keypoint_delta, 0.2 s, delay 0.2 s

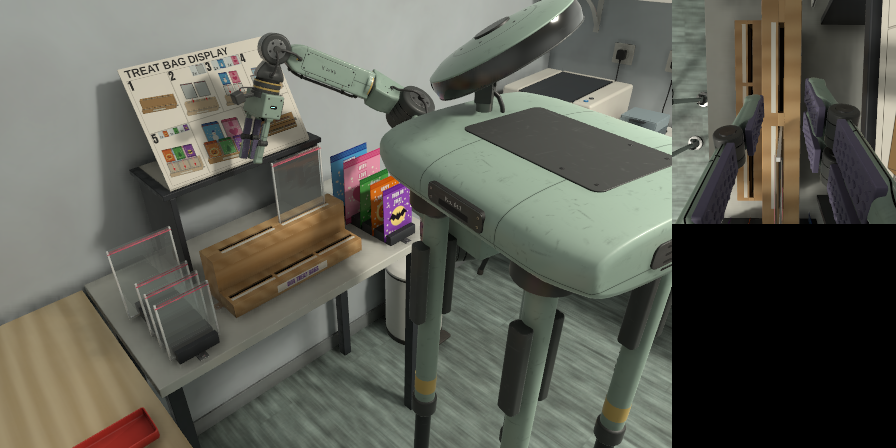R -228 521 1172, -29 93 -25, -64 0 77, 30. Base. Camera 862, -3 53 85, 100 6 0

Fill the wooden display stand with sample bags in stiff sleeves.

R416500444501500503502500503
